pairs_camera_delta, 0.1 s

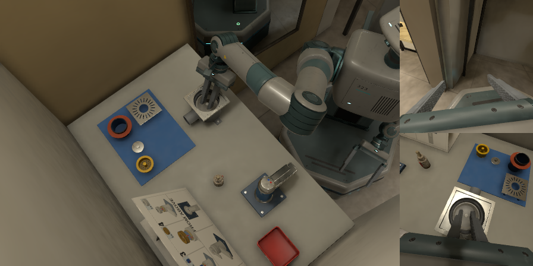R 26 -109 1410, -20 64 74, -77 -57 28, 22. L 710 201 1805, -49 84 24, -86 -51 3, 128. Base. Camera 2150, -7 -37 -93

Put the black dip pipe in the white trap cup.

R: position x=-5 y=-18 z=-46 | L: position x=+0 y=+0 z=+0 rotation rx=-0.1 ry=-0.1 rz=+0.0 | base forward=+0 left=+0 turn_left=+0.0
